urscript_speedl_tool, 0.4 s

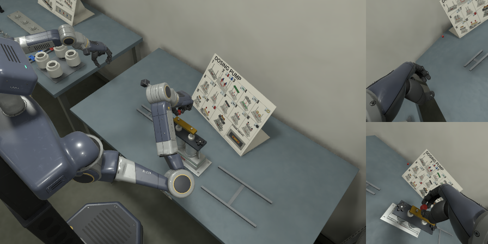R -20 964 792, 0 100 0, 66 0 75, 9, tips 15 33 124, 24 59 126, 6 56 125, -10 43 56, -22 42 51. L -392 1015 1137, 0 100 0, -79 0 -61, 32, tips 15 -23 124, 23 -70 125, 6 -71 125, -10 -40 66, -21 -39 59. Base. Camera 2123, 0 79 61, 100 0 0

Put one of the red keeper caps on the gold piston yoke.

speedl(in_tool([-0.003, -0.001, 0.025, 0.01, 0.00, 0.01]), a=5) # right
rq_move(255) # right
set_thumb([0.000, 0.000, 0.000]) # right
set_index([0.000, 0.000, 0.000]) # right
set_middle([0.000, 0.000, 0.000]) # right
set_ring([0.000, 0.000, 0.000]) # right
set_little([0.000, 0.000, 0.000]) # right
speedl(in_tool([0.000, 0.000, 0.000, 0.00, 0.00, 0.00]), a=5) # left
rq_move(168) # left
set_thumb([0.000, 0.000, 0.000]) # left
set_index([0.000, 0.000, 0.000]) # left
set_middle([0.000, 0.000, 0.000]) # left
set_ring([0.000, 0.000, 0.000]) # left
set_little([0.000, 0.000, 0.000]) # left
set_base([0.000, 0.000, 0.000])
